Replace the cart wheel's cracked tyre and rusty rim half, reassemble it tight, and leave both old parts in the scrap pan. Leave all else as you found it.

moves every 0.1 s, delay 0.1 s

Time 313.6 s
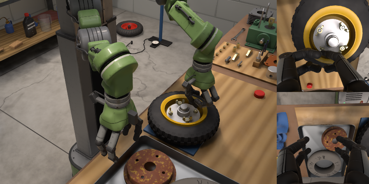C538 R484648382500600501559500581072t519456647i518544647m482544647r482456647e463610452 L546664442500600500422500562000t500499646i518489608m482489608r482511608e525590516

L496502507500436500500
L497507506500436500500
L499510504500445500500
L504508503500486500500
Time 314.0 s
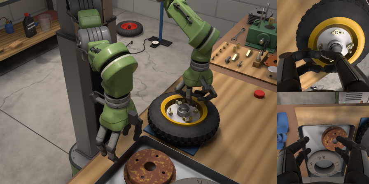C538 R484648382500600501559500581072t519456647i518544647m482544647r482456647e463610452 L545665445500600500403500478000t500500647i518489608m482489608r482511608e524589518

L508503504499532500500
L510499502499558500500
L510499500500564500500
L509500497500564500500t501496499
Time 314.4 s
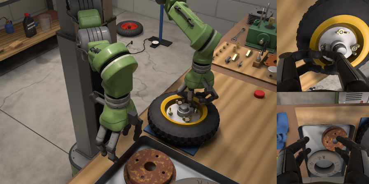C538 R484648382500600500559500581072t519456647i518544647m482544647r482456647e463610452 L547667445500600499400500497000t500503647i518489608m482489608r482511608e525592519

L508500495500564500500
L505499493500565500500t501495499
L503499491499565500500t501494498
L499499491499564500500
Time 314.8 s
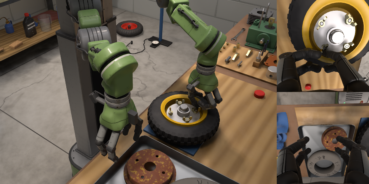C538 R484648382500600500559500581072t519456647i518544647m482544647r482456647e463610452 L550667443500600500436500576000t500503648i518489608m482489608r482511608e527594516

L496499492499564500500t501493498
L493498493499564500500t501493498
L492497494499556500500
L493493496500515500500t501493497
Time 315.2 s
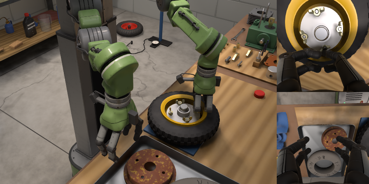C538 R485648382500600500559500581072t519456647i518544647m482544647r482456647e463610452 L550667440500600500519500598000t500502648i518489608m482489608r482511608e527597514

L495488499500469500500
L496488503499443500500t502493497
L496494507499437500500t501498499
L496497509500436500500t500504501
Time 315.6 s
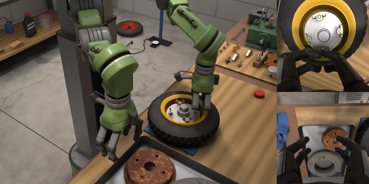C538 R484648382500600501559499581072t519456647i518544647m482544647r482456647e463610452 L548664439500600500500500600000t501495645i518489608m482489608r482511608e526594514

L497498508500440500500t499505502
L498499506500461500500
L499500503500484500500
hold
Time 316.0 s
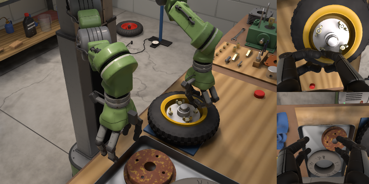C538 R484648382500600500559500581072t519456647i518544647m482544647r482456647e463610452 L546664442500600500430500572000t500499647i518489608m482489608r482511608e525591516

hold
Re500499499 L498499504500475500500e499511503
L497499507500450500500
L496500510500438500500
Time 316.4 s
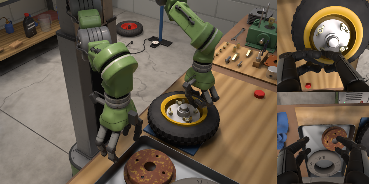C538 R484648382500600500559500581072t519456647i518544647m482544647r482456647e463610452 L546664442500600500421500561000t500500647i518489608m482489608r482511608e525592516

L496500508500437500500
L497507506500436500500
L500510503500444500500
L503508503500482500500
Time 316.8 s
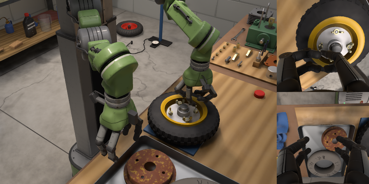C538 R484648382500600500559500581072t519456647i518544647m482544647r482456647e463610452 L545665445500600500403500478000t500500647i518489608m482489608r482511608e524591519

L507503504500523500500
L508500503499547500500
L509499502499552500500
L508500500500552500500
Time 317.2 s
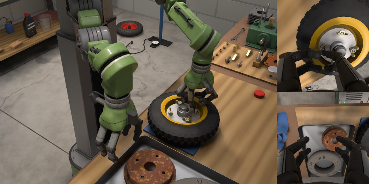C538 R484648382500600501559499581072t519456647i518544647m482544647r482456647e463610452 L547667445500600500401500488000t499503648i518489608m482489608r482511608e525592519

L508500497500552499500t501495498
L507500495500553499500
L506499493500553500500t502492497
L504499492500553500500t502491497
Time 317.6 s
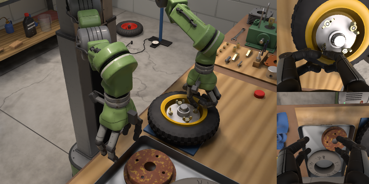C538 R484648382500600500559500581072t519456647i518544647m482544647r482456647e463610452 L549667444500600500418500557001t499506649i518489608m482489608r482511608e526594517

L502499492499549500500t502490496
L500499494499532500500t502489496
L500499496499513500500
L500499497499503500500t502487495
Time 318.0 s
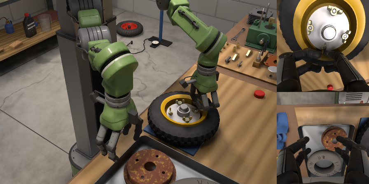C538 R485648383500600500559500581072t519456647i518544647m482544647r482456647e463610452 L550667443500600500467500594002t499507649i518489608m482489608r482511608e527596515

Lt502486495
Lt503485494
hold
Lt503484493
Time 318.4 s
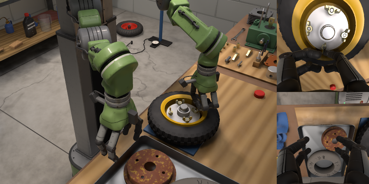C538 R484648383500600500559500581072t519456647i518544647m482544647r482456647e463610452 L550667442500600500470500595002t500507649i518489608m482489608r482511608e527596515

Lt502484493
Lt502483493
L499499496t502483493
L499499497499492500500e500502500
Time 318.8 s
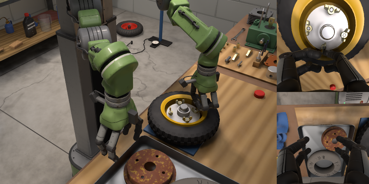C538 R484648383500600500559500581072t519456647i518544647m482544647r482456647e463610452 L550667443500600501470499595000t500505648i518489608m482489608r482511608e527596515

L499498499499476500500t502482492e500504502
L499498501499463500500t502481492
L499496502499457500500t502482492e499503505
L499490502499464500500t502483492e499501505
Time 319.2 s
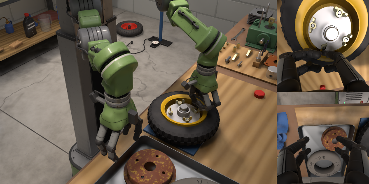C538 R484648383500600500559500581072t519456647i518544647m482544647r482456647e463610452 L550668444500600501445499583000t500501647i518489608m482489608r482511608e527597516

L500480500499479500500e499496503
L495474498499487499500
L483481499500480500500t500506503
L470489498500467500500t499511506e488495500
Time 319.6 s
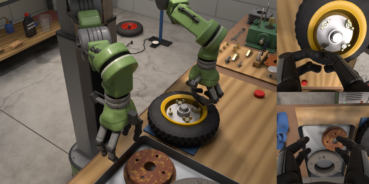C538 R484648382500600501559500581072t519456647i518544647m482544647r482456647e463610452 L549662443500600500419500559000t502485640i518489608m482489608r482511608e526596518

L461494496500456500500t498513506e485498499
L457498495500451500500t499509504e483501498
L458501495500451500500e484501497
L463503496500457500500e486500497
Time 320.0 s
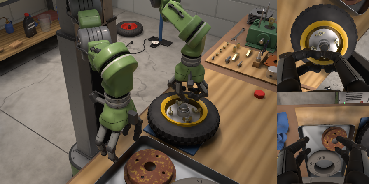C538 R484648382500600500559500581072t519456647i518544647m482544647r482456647e463610452 L535659442500600500400500507000t500497646i518489608m482489608r482511608e520595518

L470503497500465500500e489498497
L480506498499475501500
L490512500
L497515501500497500500
